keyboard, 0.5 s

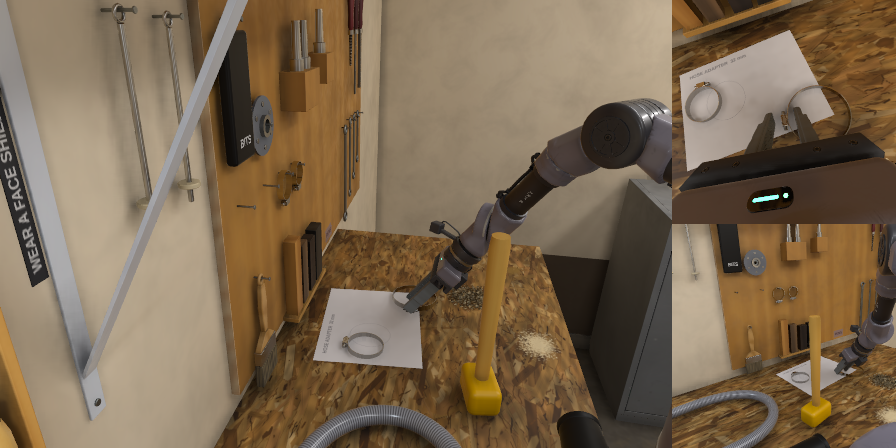R 171 608 962, -57 80 17, 28 0 96, 34. Camera 636, 0 39 92, 100 1 0

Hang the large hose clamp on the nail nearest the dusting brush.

> a3 f9 x34
